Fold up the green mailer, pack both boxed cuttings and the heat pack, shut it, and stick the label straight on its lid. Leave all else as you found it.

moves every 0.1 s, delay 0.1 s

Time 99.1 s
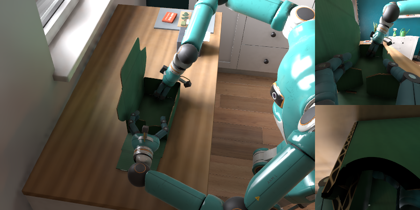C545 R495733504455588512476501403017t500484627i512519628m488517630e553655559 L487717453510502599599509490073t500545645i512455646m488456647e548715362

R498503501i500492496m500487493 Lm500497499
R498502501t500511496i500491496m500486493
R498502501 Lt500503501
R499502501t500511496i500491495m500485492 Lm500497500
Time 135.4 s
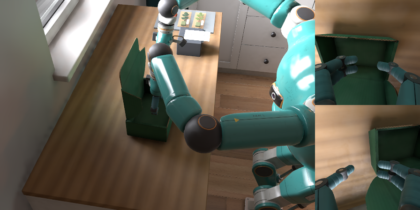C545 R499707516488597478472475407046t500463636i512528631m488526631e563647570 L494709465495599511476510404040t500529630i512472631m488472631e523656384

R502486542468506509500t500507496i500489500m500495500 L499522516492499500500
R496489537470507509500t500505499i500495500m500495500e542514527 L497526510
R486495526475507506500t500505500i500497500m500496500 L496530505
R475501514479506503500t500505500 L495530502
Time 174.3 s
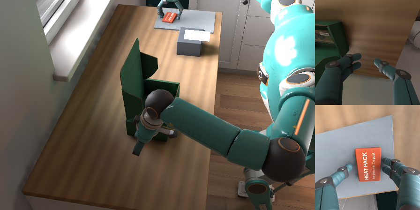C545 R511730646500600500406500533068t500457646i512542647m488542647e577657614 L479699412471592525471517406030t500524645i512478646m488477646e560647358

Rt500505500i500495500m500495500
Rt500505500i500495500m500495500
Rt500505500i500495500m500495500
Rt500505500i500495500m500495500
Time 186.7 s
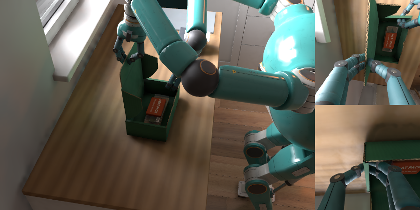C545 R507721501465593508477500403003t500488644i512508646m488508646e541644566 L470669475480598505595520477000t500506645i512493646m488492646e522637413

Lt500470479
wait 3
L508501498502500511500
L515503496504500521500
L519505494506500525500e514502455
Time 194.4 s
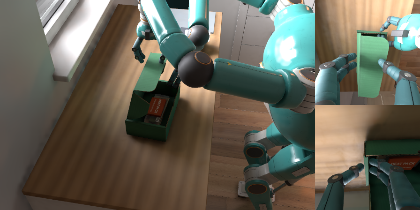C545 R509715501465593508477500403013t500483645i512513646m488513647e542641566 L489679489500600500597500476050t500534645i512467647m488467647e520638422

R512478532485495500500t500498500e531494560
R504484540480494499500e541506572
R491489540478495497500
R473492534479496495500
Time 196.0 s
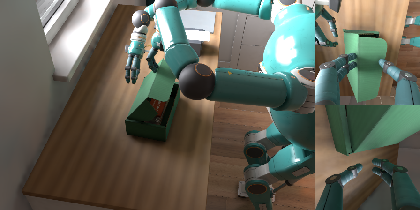C545 R470719500484572433482431430022t500480645i512519646m488519647e543670578 L502689487500600500597500475052t500535645i512467647m488467647e520642414

R506511488 L509511498t500498500
R509505493 L505507499
R509503496 L502503499
R506500499499500500500
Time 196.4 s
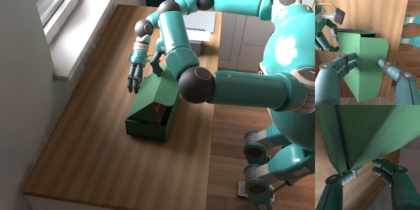C545 R473723497483572433483431430022t500480645i512519646m488519647e544671578 L504692486500600500597500475050t500534645i512467647m488467647e520643412

hold
Li500501500
hold
Lt500505500i500495500m500495499
L497502501t500511500i500488500m500489499
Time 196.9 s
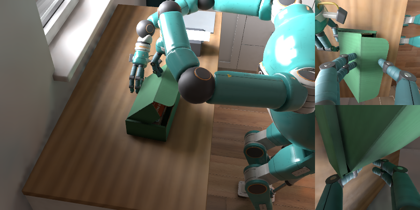C545 R474723497484572432483430430022t500480645i512519646m488519647e544672579 L504692486500600500597500475051t500534645i512467647m488467647e520643412

L495504502t500513500i500489500m500489500
L496509501501501501500t500511500i500494500m500494500
L497514501501501503500t500507500
L498515500502500507500
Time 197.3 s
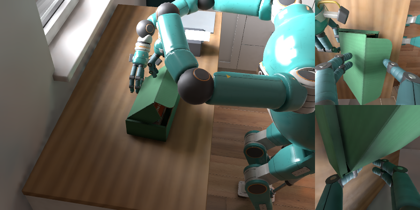C545 R474722497484572432483430430022t500480645i512519646m488519647e544672579 L503696486498600500597502475074t500548645i512457647m488457646e519645412

Ri500501501 L497514501502500509500t500501500
L493513502t500499500
L490513502t500497500
Ri500501500 L488514503500500498500t500496500
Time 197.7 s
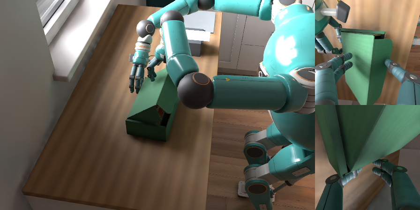C545 R474722497484572432483430430022t500480645i512519647m488519647e544672579 L500701487491600502596509475077t500550645i512457647m488457646e519647411

L488512503499500496500t500495501
L492507502499500497500t500494501
Lt500493501
Lt500492500
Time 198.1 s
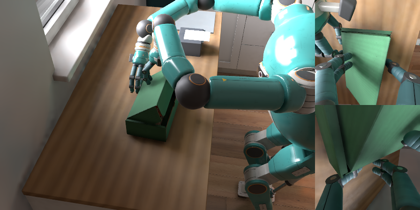C545 R474723497484572432483430430022t500480645i512519647m488519647e544672579 L497704488495600501597505475075t500549646i512457647m488457646e518649414

Lt500492500
hold
Lt500493500
hold
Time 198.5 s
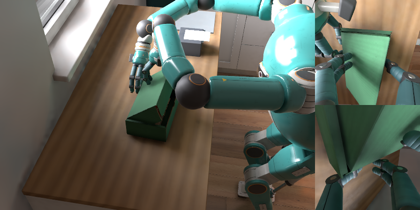C545 R474722497484572432483430430022t500480645i512519647m488519647e544672579 L497704488495600501597505475071t500545646i512457647m488457646e518650414

Lt500494500
hold
hold
hold
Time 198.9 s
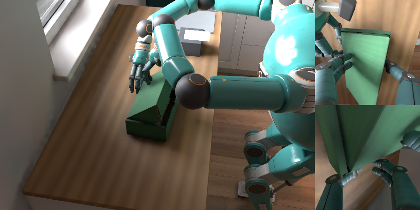C545 R474722497484572432483430430022t500480645i512519647m488519647e544672579 L497704488495600501597505475070t500543646i512457647m488457646e518650414

L499506500501500502500
L499511500501500505500
Ri500501499 L500512499502499506500t500496500
L502510499502499507500e502498491
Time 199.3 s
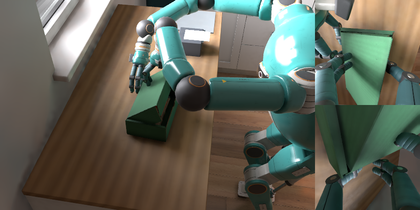C545 R474723497484572432483430430022t500480645i512519647m488519647e544672579 L497707488491600502596509475070t500543646i512457647m488457646e518650413

L504510498502500508500t500497500i500501500e502499492
R500500500i500501500 L506509498502500508500i500501500m500501501e502500491
L507509498502500506500e501503493
Ri500501501 L507507498501500505500t500498500e501503495
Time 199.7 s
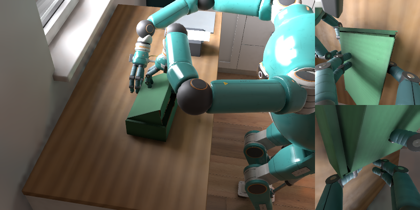C545 R474723497484572432483430430022t500480645i512519646m488519647e544672579 L499710488480598505595521476071t500543646i512455646m488455646e519650409

Li500504500m500504500e500500497
L502502499i500503500m500502500
Ri500499500 Lt500493499i500506500m500505500
hold
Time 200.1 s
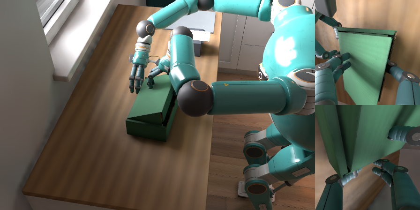C545 R474723497484572432483430430023t500480645i512520647m488519647e544672579 L500711487476597506594525475074t500543646i512453646m488453647e519650408

Lt500494499i500506500m500506500
Ri500499500 L502502499499500497500t500495500
L503503499499500495500
L503503499
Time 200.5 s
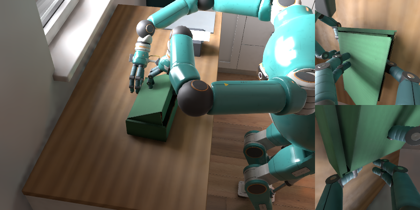C545 R474723497484572432483430430022t500480645i512519647m488519647e544672579 L500711487477597506594524475072t500542645i512453646m488452646e519650408

L502503499499500497500t500496500i500507500m500507500
hold
hold
L507502498498500495500t500497499i500505500m500505500
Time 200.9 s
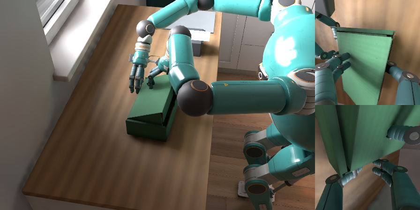C545 R474723497484572432483430430022t500480645i512519647m488519647e544672579 L500711487479598506594522475073t500542646i512452646m488452646e519650408

L512501496497500491500t500499500i500502500m500502500
L510500497497500489500t500501500i500499500m500499500
L506502499497500488500t500501500i500499500m500499500
L503504499497500488500t500502500i500499500m500499500
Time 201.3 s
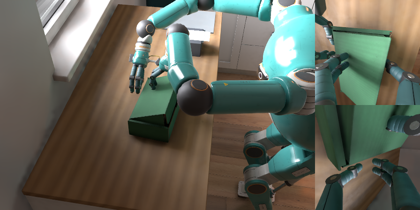C545 R474723497484572432483430430022t500480645i512519647m488519647e544672579 L504710486489599503596511475080t500545646i512448646m488448646e519650409

L502506499498500490500t500502500i500499501m500499501
L502509499498500494500t500512500i500494501m500494501
L502510500t500511500i500493501m500493501
L501509500t500507500i500494501m500493501
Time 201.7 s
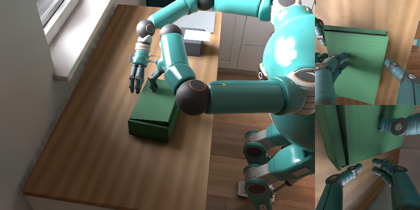C545 R474723497484572432483430430022t500480645i512519647m488519647e544672579 L505713486499600500597501475094t500554646i512444646m488442647e518653411

L501508500i500495500m500499500
L500506500i500496500m500504500
Lm500506500
hold
